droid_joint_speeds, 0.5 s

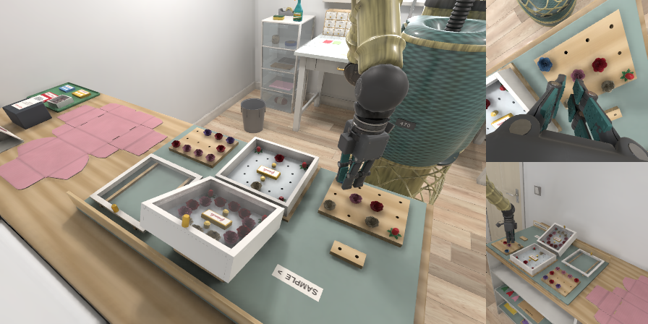R joints 155 3 27 113 -20 -48 73, 630 -20 94, 0 -1 -100, 59 81 -1, 16. Torso joints 459. Base. Camera 1130 94 528, -56 -53 -64, -67 74 -4

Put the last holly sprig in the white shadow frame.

[-0.07, -0.36, 0.17, -0.25, 0.09, 0.00, 0.20, 0.86, -0.001, 0.000, 0.000, 0.000]
